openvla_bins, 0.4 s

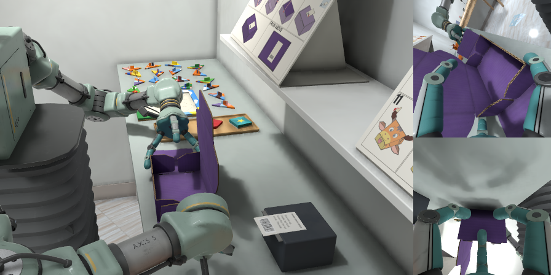R -21 203 881, -7 31 95, -93 -36 5, 44, tips 0 -30 133, 26 15 132, -26 15 132. L -79 39 1149, 14 72 -68, -89 40 24, 141, tips 0 86 143, 51 -30 152, -79 -45 140. Base. Camera 1386, 1 -90 -44

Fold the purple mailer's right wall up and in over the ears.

128 128 128 128 128 128 80 128 128 128 128 128 128 128 128 128 128 128 128 128 128 128 247 128 130 127 128 128 128 129 128 127 128 128 128
